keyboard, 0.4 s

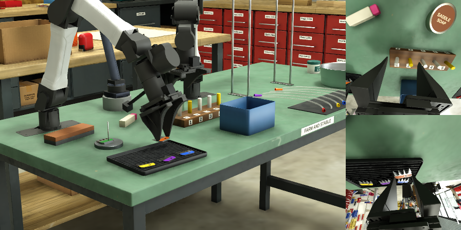R -36 448 1487, 40 87 -28, 57 0 82, 41. L 5 382 1780, -2 100 4, 77 -1 64, 75. Camera 490, 0 26 97, 100 1 0

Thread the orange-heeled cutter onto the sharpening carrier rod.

R> a66 r50 w17 k1 e7 l1 x5
